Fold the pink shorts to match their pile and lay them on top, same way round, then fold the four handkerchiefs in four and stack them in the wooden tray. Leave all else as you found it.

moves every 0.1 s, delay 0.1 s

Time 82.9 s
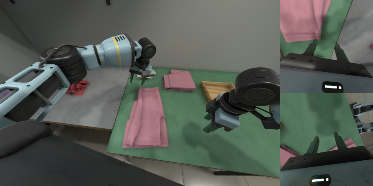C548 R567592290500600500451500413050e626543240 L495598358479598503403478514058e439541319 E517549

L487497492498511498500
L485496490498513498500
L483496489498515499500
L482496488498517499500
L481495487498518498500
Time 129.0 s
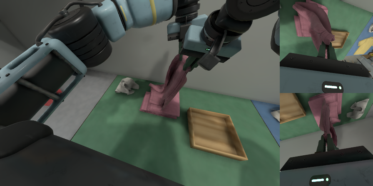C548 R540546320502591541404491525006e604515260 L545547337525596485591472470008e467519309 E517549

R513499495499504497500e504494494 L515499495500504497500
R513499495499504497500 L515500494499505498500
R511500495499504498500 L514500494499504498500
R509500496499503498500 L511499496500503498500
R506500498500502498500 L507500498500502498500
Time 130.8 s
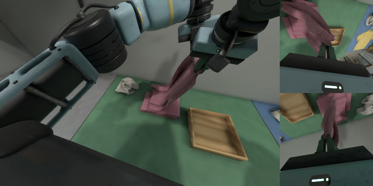C548 R548546317512591539406498534006e606512257 L554547334528594482586467461006e477519304 E517549

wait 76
R502500499499500499500 L502500499499500499500
R504500499499500497500 L504499499498500497500
R505500498498500496500 L506499498498500495500
R506500497498500495500 L506499498498500494500
R506499497498500494500 L506500497498500494500e492502506
R506500497497500494500 L507501497498500494500
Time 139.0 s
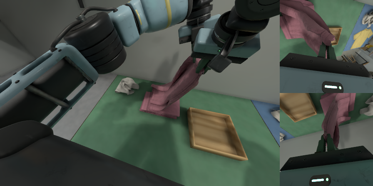C548 R550546316517592537406503534006e606511257 L557547333534592479584460463006e476520305 E517549

R506502497497499495500 L505502497498499495500
R506505497498498496500 L504505497498499496500
R506510496499498497500 L504510496499498497500
R505516495500498498500 L503515496499498498500
R503520495500498499500 L502520496499498498500
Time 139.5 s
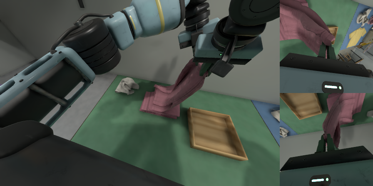C548 R553548315524591534406513532006e606511257 L559549331541588477581453466006e472524308 E517549

R503521495499498499500 L501521497499497498500
R501520496499497499500e504506499 L500520497499497498500
R500519496499497499500 L499519497499498499500
R499518497500497499500 L498518497500498500500
R499518497500497500500 L497518498500497500500
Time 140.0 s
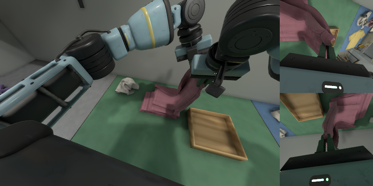C548 R554559312524591534405515527006e609516256 L560560329545586477581450470006e466532312 E517549

R499516498500498500500 L497516499500497500500e489507504
R498514498500498500500 L497514499500498500500e490506503
R498511499500498500500 L497510499500498500500e493504503
R498509499 L497508499
L498504500
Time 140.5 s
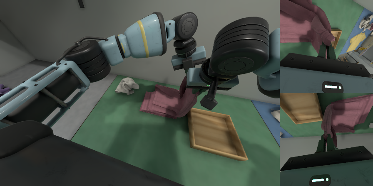C548 R554567311523591535404515523006e610520257 L558568329545587480583450474006e461535314 E517549

R499501500500499500500
hold
hold
hold
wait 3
Re499504502
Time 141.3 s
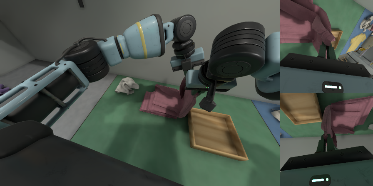C548 R553568311522591535404515522006e610521257 L558569329545587480583451474006e461536314 E517549

Re500510503
Re500515504
R498501500e498514505 L498501500
R494500501500500499500e494507507 L495500501499500498500
R490500502499501497500e489500510 L490500503
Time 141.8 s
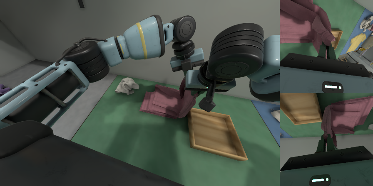C548 R553568311522591535404515522006e610526258 L558570329545587480583451474006e460536315 E517549

R487500504499501497500e485497512 L487500504499500497500
R485502504499501497500e483493512 L485502503499501497500
R484502504499501497500e483486510 L484502504499501497500
R484502504499501497500e480484510 L484502504499501497500
R484503504499501496500 L484504504499501497500
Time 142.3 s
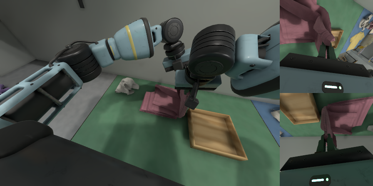C548 R546569313527590533405520523006e602524264 L551570331550584478580446474006e451539317 E517549

R484504504499501496500 L484504504499501497500
R484505504499501496500e480497511 L485505504499501497500
R484507504499500496500e478490509 L485507504499501497500
R485508505499500496500e478490508 L485508504499500497500
R485508505499501496500e477495509 L485509503499500497500
